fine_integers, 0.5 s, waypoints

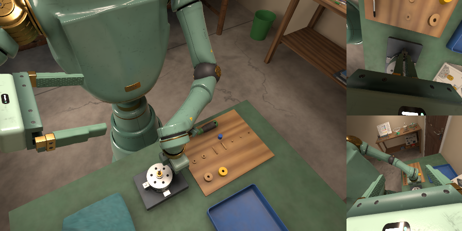R 415 -146 535, -3 91 -41, 100 2 -3, 110. L 434 15 114, 0 2 -100, 100 1 0, 8. Base. Camera 683 -125 820, -50 27 -82, 48 88 0
41499,-14647,53514,-14998,-15029,-9405,11000,43387,1516,11366,-22067,-22234,-222,787,0,0,0

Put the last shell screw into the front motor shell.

41495,-14634,53511,-14996,-15029,-9406,11000,43566,1638,10407,-21910,-22064,-16,0,-2,-1,-1
